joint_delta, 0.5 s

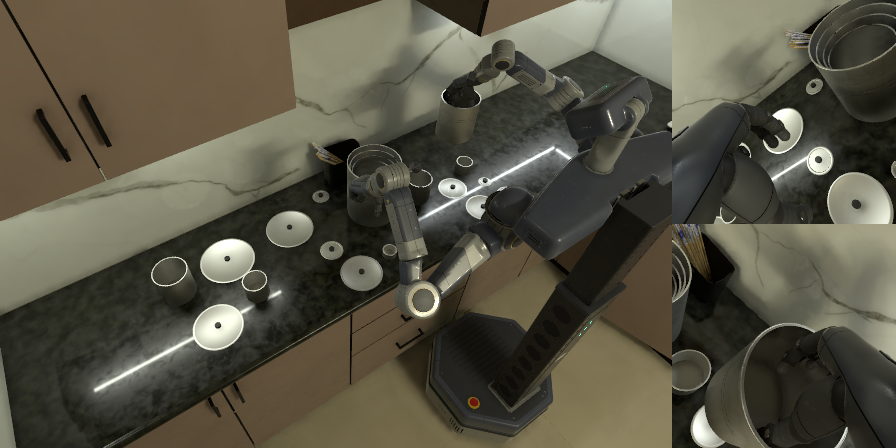R joints 20 98 -57 79 66 -103 44, 548 -70 407, -10 -2 -100, 99 13 -10, 72, tips 15 6 127, 21 78 126, 4 107 128, -14 104 122, -27 80 109. L joints 90 79 -52 108 82 -93 11, 401 412 342, 0 -1 -100, -100 0 0, 69, tips 15 -5 124, 24 -89 125, 6 -89 125, -10 -40 66, -21 -39 60. Torso joints 625. Base. Camera -315 959 1321, 55 -33 -77, -54 -84 -2

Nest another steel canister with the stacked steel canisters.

R483521500488512491509524t507464487m500515495r495515494l500500500 L503497498507494501505501t500500500i500500500m500500500r500500500l500500500 B500500500
